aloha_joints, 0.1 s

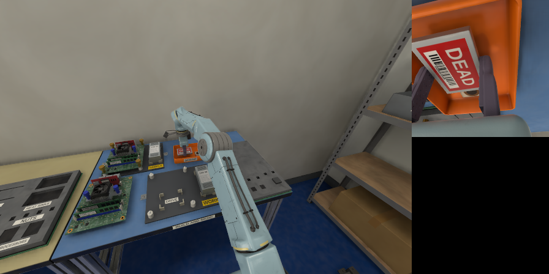R joints -1 56 19 46 -45 97 79, 733 89 20, 0 0 -100, 100 -6 0, 56. Torso joints 386. Camera 26 160 527, 82 -23 -53, -28 -96 0
[-0.012, 0.969, 0.340, 0.801, -0.794, 1.686, 1.371, 0.78, 0.386]

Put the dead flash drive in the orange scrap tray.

[-0.007, 0.977, 0.343, 0.834, -0.777, 1.633, 1.401, 0.69, 0.386]
